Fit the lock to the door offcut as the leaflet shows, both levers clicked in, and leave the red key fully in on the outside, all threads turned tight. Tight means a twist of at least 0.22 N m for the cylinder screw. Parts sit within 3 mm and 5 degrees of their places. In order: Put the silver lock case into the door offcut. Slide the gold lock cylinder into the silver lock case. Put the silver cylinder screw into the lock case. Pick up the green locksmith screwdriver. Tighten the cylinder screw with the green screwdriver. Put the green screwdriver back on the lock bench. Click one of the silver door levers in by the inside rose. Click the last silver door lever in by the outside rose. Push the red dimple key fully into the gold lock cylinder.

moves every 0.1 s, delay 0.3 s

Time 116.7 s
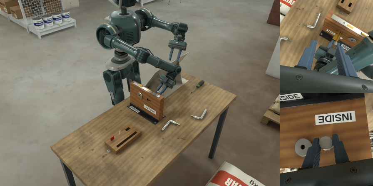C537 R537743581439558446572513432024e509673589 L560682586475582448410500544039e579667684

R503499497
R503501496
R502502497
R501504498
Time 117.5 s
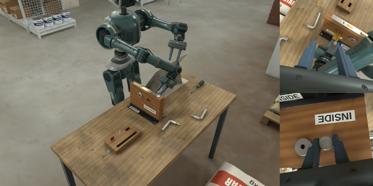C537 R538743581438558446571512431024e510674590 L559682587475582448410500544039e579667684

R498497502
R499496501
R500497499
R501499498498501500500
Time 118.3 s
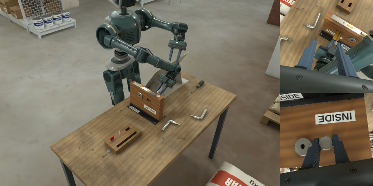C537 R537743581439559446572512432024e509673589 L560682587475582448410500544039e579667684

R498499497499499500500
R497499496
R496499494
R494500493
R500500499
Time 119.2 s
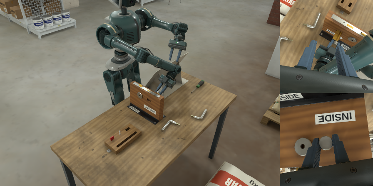C537 R537743581439559446572512432024e509673589 L559682586475582448410500544039e579667684

hold
R500499498
R500499498498499500500
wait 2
R499500498
R499499499
R498499499
R498498499
R499497499
R500497498
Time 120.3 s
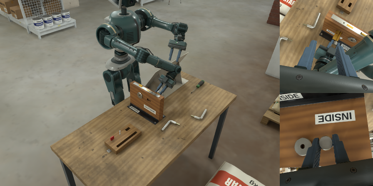C537 R537743581439559446572512432024e509673589 L560682587475582448410500544039e579667684

hold
R501499497
R501500497
R500501497
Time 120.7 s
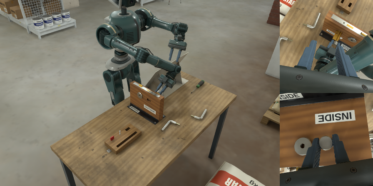C537 R537742581440559446573513432024e509673589 L560682587475582448410500544039e579667684

R499501498
R498501499
R497500500
R498498499
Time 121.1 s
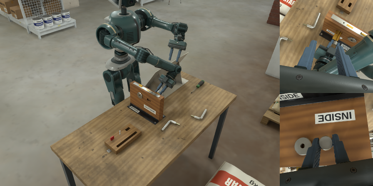C537 R537743581439558446572512432024e509673589 L560682587475582448410500544039e579667684

hold
R499500497
R498501496
R496501495
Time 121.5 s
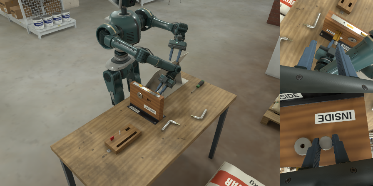C537 R537743581440559446573512433024e509673589 L560682587475582448410500544039e579667684

R494501493
R500500499500500500500
R500500499499500500500
hold
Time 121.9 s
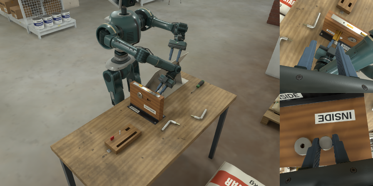C537 R537743581440559446573512432024e509673588 L560682587475582448410500543039e579667684

hold
hold
hold
R500501499496500502500
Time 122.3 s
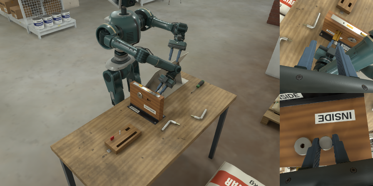C537 R537743581439559446572512432024e509673589 L559682587475582448410500544039e579667684

R501501499494500504500
R500499499495499503500
hold
hold
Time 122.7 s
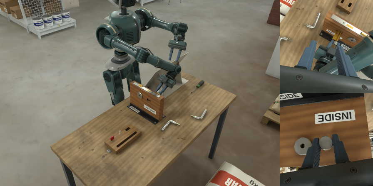C537 R537743581438556445572512431024e511675591 L559682587475582448410500544039e579667684

hold
R501499499
hold
hold
hold
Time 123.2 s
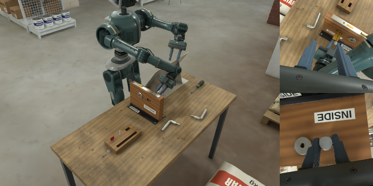C537 R537743581437554444572512431024e511675592 L560682587475582448410500544039e579667684

R500499499
R500500499
R500499500
hold
R500498500
hold
R500497499
R501497499
R502498498498500500500
R502499498
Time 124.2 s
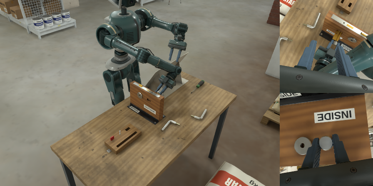C537 R537743581437554443572512432024e511675591 L560682587475582448410500544039e579667684

R502500498
R501501498
R500501499
R499501500
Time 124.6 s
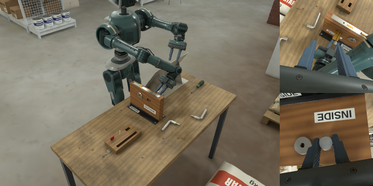C537 R538743581437554444571512431024e511675592 L559682587475582448410500544039e579667684

R499501501
R499499501
R499498501
R499497500
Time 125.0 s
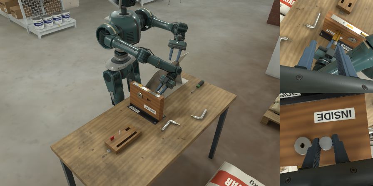C537 R537743581437553443572511431024e511675592 L560682587475582448410500544039e579667684

R500496499
R502496498
R503498497
R503500497
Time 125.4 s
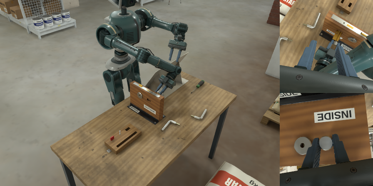C537 R537743581438554443572512432024e511674591 L560682586475582448410500544039e579667684

R502501497
R501503498
R500504499
R499503500
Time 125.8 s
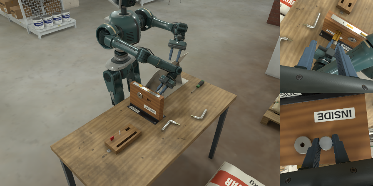C537 R538743581436553444571512431024e511675592 L559682587475582448410500544039e579667684

R498501502
R497499502
R498497502
R499495501
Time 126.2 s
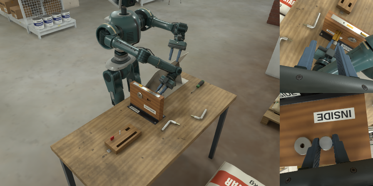C537 R537743581437552443572511431024e511675592 L560682587475582448410500544039e579667684

R501495499
R502496497
R504498496
R504500496
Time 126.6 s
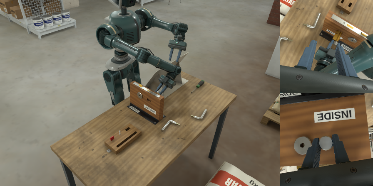C537 R537743581438554443573512433024e511674591 L560682586475582448410500544039e579667684

R503503496
R502505497
R500506499
R498504501
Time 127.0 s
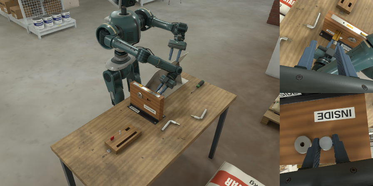C537 R538742581436553445571512430024e511675593 L559682587475582448410500544039e579667684

R496502503
R496500503
R497497503
R499494501
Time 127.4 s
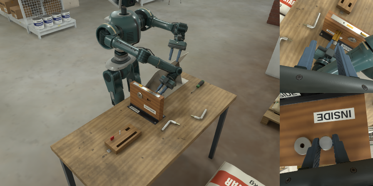C537 R538743581437552443572511431024e511675592 L560682587475582448410500544039e579667684

R500495500
R502499499
R502501498
hold
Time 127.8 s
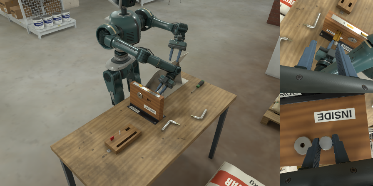C537 R537742581438554443573512433025e510674591 L560682586475582448410500544039e579667684

hold
hold
R500500499
R499500497
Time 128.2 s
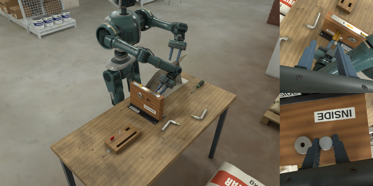C537 R537743581437553444571512431024e511675592 L559682587475582448410500544039e579667684

R497500496499499500500
R496501495
R500500500500500500500
R500500499
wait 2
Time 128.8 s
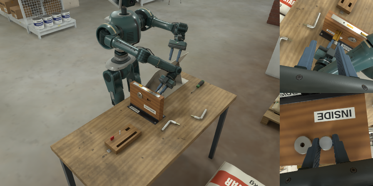C537 R537743581437553443572512431024e511675592 L560682587475582448410500543039e579667684

hold
hold
hold
R500500499499499500500
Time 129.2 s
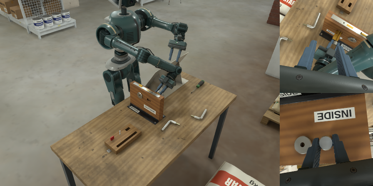C537 R537743581437553444572512431024e511675592 L560682587475582448410500544039e579667684

R501500498
R501499498
R500498498
hold
R499499499
hold
R499500499
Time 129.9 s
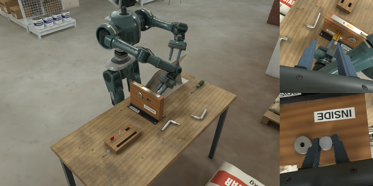C537 R537742581437554444572512431024e511675592 L560682587475582448410500544039e579667684

R499501499
R500501498
R501501497
R501499497
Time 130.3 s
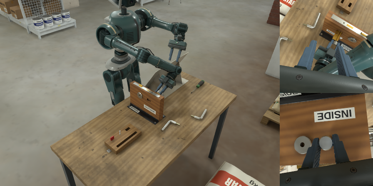C537 R537743581437553443572512431024e511675592 L560682587475582448410500544039e579667684

hold
R500498498
R499498498
R498498499
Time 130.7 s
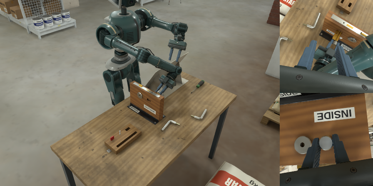C537 R538743581437553444571512431024e511675592 L559682587475582448410500544039e579667684

R498499499
R498501499
hold
R499501497
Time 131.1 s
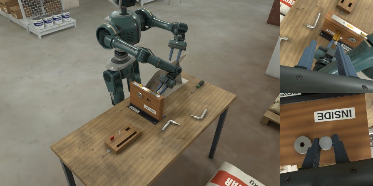C537 R537742581437554443572512432024e511674591 L560682587475582448410500544039e579667684

R498501496
R496501495
R494501493
R500500499
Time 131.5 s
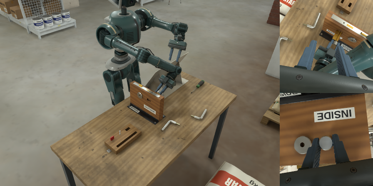C537 R537743581437553443572512432024e511675592 L560682587475582448410500544039e579667684

hold
hold
hold
hold
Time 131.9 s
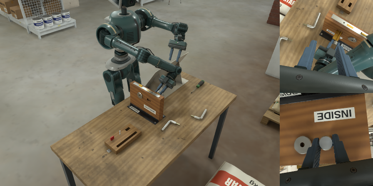C537 R537743581437553443572512431024e511675592 L559682586475582448410500544039e579667684

hold
R500501500501499504500
R501500501502499508500
R501500501502499506500
hold
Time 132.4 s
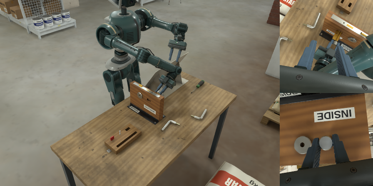C537 R537743581437553443572512431024e511675593 L559682587475582448410500544039e579667684

hold
hold
R499500499
R497500498
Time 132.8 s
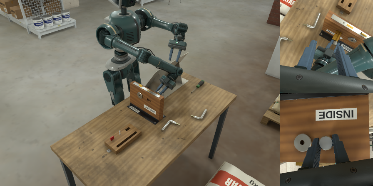C537 R537743581433550444571519432024e512677594 L559682587475582448410500544039e579667684

R496499496
R495499495500500501500
R500500500500500500500
hold
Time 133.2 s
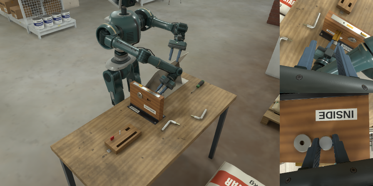C537 R537743581434550444572519433024e512676593 L560682587475582448410500544039e579667684

R500500500
hold
hold
hold
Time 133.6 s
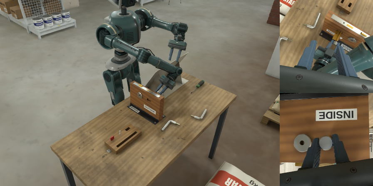C537 R537743581434551444572519433024e512676594 L559682586475582448410500544039e579667684

hold
R501499500500500501500
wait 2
R501499500
R501499500499500500500
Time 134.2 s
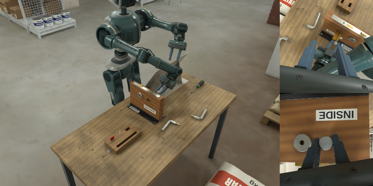C537 R537743581434550445571520433024e512676594 L559682587475582448410500544039e579667684

R500498499
hold
R499499500
R499500500
hold
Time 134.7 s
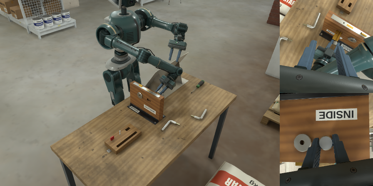C537 R537743581434550445571520433024e512676594 L560682587475582448410500544039e579667684

R500501499
hold
R500500498
R500499498
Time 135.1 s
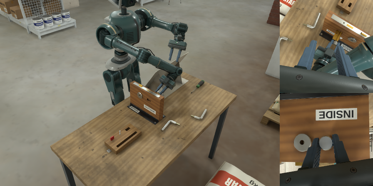C537 R537743581434550444571519433024e512676594 L560682587475582448410500544039e579667684

R500498498
R499498499
hold
R498499500
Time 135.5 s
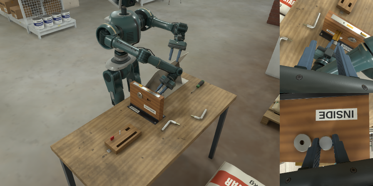C537 R537743581434550445571520432024e512676594 L560682587475582448410500544039e579667684

R498500499
R499501499
R499501498
hold
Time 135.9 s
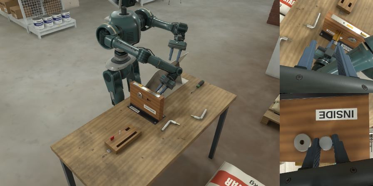C537 R537743581434550444572519433024e512676593 L560682587475582448410500544039e579667684

R497500496
R496500495
R500500500
R501500499
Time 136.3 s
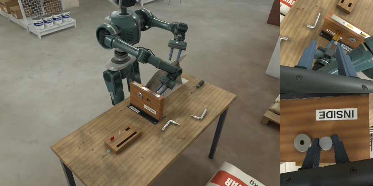C537 R537743581434550444572519433024e512676594 L560682587475582448410500544039e579667684

hold
hold
hold
hold
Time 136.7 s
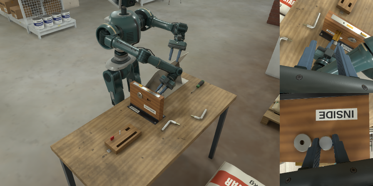C537 R537743581434550444571519433024e512677594 L559682587475582448410500544039e579667684

hold
R500499501
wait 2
R500500501
hold
R499499500
R499499499
R499499499
R498500498
R497500497
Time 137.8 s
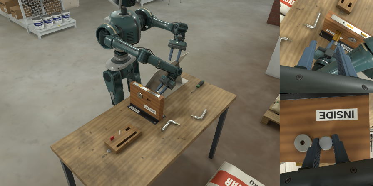C537 R537743581434550444571519433024e512676594 L560682587475582448410500544039e579667684

R496500495
R500500500
hold
hold
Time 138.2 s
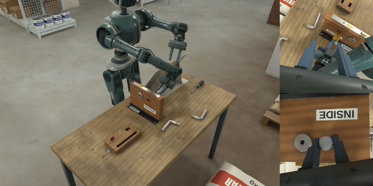C537 R537743581434550444572519433024e512676593 L560682587475582448410500544039e579667684

hold
hold
hold
hold
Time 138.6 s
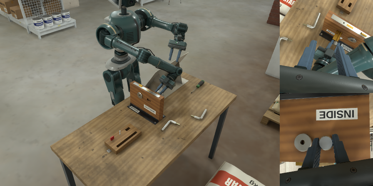C537 R537743581434550444571519433024e512676594 L559682587475582448410500544039e579667684

R500501500499500501500
R500501500498500502500
R500502500498500502500
R500501499498500502500e504500507
R500501499498500502500
R499501499498500501500
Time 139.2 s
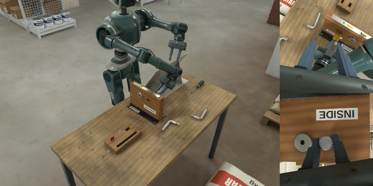C537 R537743581433547443571519432024e513678596 L559682587475582448410500544039e579667684

R499501499498500501500
R498501499499500502500
R499501499499500502500
hold
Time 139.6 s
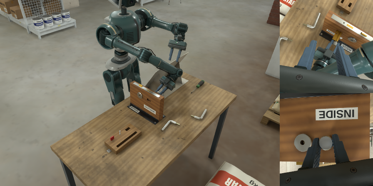C537 R537744581432544442570519432024e514678598 L560682587475582448410500544039e579667684

R499500498
R498499497500500499500
R496499496501500498500
R495498495
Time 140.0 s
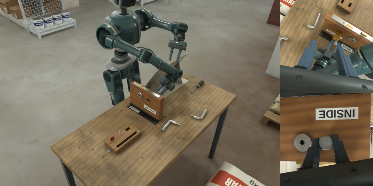C537 R537744581431543442570520432024e514679599 L560682587475582448410500544039e579667684

R500500500
R501501500499501501500
hold
hold
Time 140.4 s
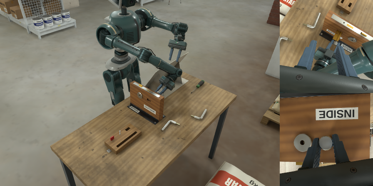C537 R537744581432545442571519432024e513678597 L560682587475582448410500544039e579667684

hold
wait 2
R500499500501501499500
hold
R501499501501501499500
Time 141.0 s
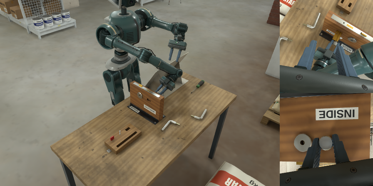C537 R537744581431544442570520432024e514679598 L559682587475582448410500544039e579667684

R500499501
hold
R499499499500501500500
hold
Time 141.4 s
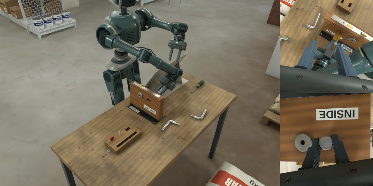C537 R537744581431545443570520431024e514678597 L559682587475582448410500544039e579667684

R499499499
hold
R498499499
R498499498
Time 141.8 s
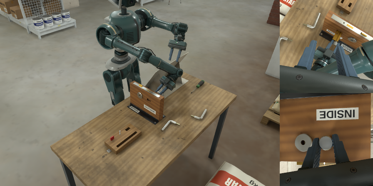C537 R537743581431546444570519431024e513678597 L560682587475582448410500544039e579667684

R497499497
R496500495
R500500500500500500500
R500500500499500501500
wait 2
